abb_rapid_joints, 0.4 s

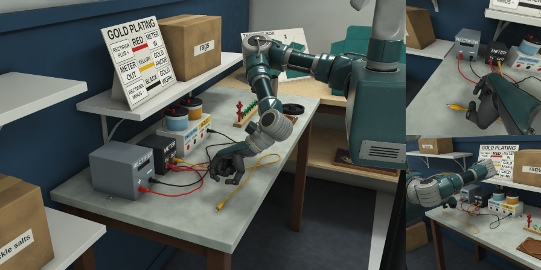R joints 99 18 -118 131 -144 80 -23, 420 85 49, 14 44 -89, 94 -34 -2, 8, tips 17 31 106, 18 64 108, 7 43 74, -10 40 66, -21 39 59. Torso joints 588. Base. Camera 202 1002 614, 26 -88 -40, -96 -28 -1
MoveAbsJ [99.3,17.5,-117.7,131.3,-143.9,80.2,-23.4], vmax, fine, tool0;
g_MoveTo 7.5;
Set_thumb [17.1,31.0,106.0];
Set_index [17.8,63.9,108.2];
Set_middle [6.6,43.2,73.9];
Set_ring [-9.8,40.4,65.9];
Set_little [-21.1,39.5,59.0];
Set_torso [588.2];
Set_base [0.0,0.0,0.0];

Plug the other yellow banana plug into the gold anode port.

MoveAbsJ [98.2,15.6,-119.4,131.9,-147.9,78.5,-25.7], vmax, fine, tool0;
g_MoveTo 7.4;
Set_thumb [16.5,30.9,106.1];
Set_index [17.9,63.6,108.1];
Set_middle [6.6,43.2,74.0];
Set_ring [-9.9,40.4,65.6];
Set_little [-21.6,39.5,58.4];
Set_base [0.1,0.0,0.0];
